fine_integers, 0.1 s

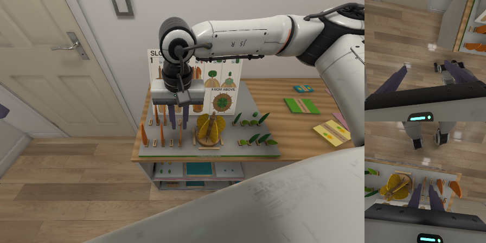R 393 -94 175, 0 0 -100, 30 95 0, 25. L 435 357 330, 0 0 -100, 0 -100 0, 128. Base. Head -18 52. Camera 141 -23 530, 58 -19 -79, -31 -95 0
39279,-9361,17545,4821,30999,-57,2487,43466,35687,33009,-31412,-6,-5,12800,0,0,0,-3131,9112

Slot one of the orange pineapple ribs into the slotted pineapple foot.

39309,-9275,14045,4795,31008,65,2487,43474,35670,33004,-31415,-7,-5,12800,0,1,4,-3128,9111
